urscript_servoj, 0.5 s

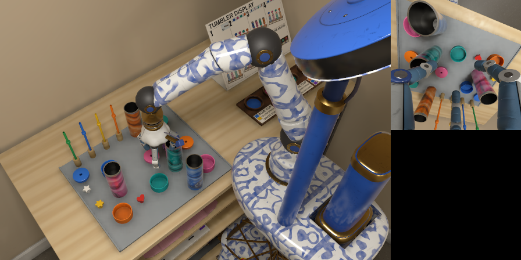R joints -27 20 27 105 -11 58 -19, 339 327 1061, 0 -1 -100, 20 98 -1, 75, tips 0 -45 147, 39 23 147, -39 23 147. Torso joints 593. Base. Camera -294 674 2084, 48 -38 -79, -64 -77 -2
servoj([-0.4738, 0.3568, 0.4782, 1.8290, -0.1936, 1.0102, -0.3341])
rq_move(121)
set_thumb([0.000, -0.045, 0.147])
set_index([0.039, 0.023, 0.147])
set_middle([-0.039, 0.023, 0.147])
set_torso([0.593])
set_base([0.000, 0.000, 0.0000])

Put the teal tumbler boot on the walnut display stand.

servoj([-0.5668, 0.5802, 0.3849, 1.8999, -0.3226, 0.7128, -0.1719])
